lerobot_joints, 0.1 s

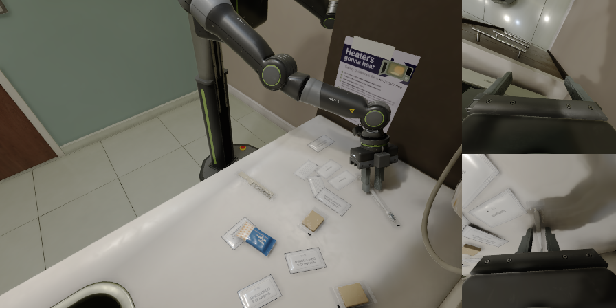R joints 56 11 27 -7 -66 51, 749 -311 15, 30 -29 -91, 70 72 0, 26. L joints 40 33 65 29 -107 -4, 607 430 90, 0 0 -100, 0 100 0, 110. Torso joints 831. Camera 725 -884 616, -47 54 -70, 80 59 -8
{"right_j1.pos": 56.4, "right_j2.pos": 10.6, "right_j3.pos": 27.0, "right_j4.pos": -6.8, "right_j5.pos": -65.9, "right_j6.pos": 51.1, "right_grip.pos": 23, "left_j1.pos": 40.4, "left_j2.pos": 32.8, "left_j3.pos": 64.7, "left_j4.pos": 29.4, "left_j5.pos": -107.5, "left_j6.pos": -3.7, "left_grip.pos": 100, "t1.pos": 831.0}

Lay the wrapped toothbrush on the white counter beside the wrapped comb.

{"right_j1.pos": 56.1, "right_j2.pos": 10.6, "right_j3.pos": 27.3, "right_j4.pos": -6.9, "right_j5.pos": -65.7, "right_j6.pos": 51.3, "right_grip.pos": 21, "left_j1.pos": 40.4, "left_j2.pos": 32.7, "left_j3.pos": 64.8, "left_j4.pos": 29.3, "left_j5.pos": -107.6, "left_j6.pos": -3.7, "left_grip.pos": 100, "t1.pos": 830.8}
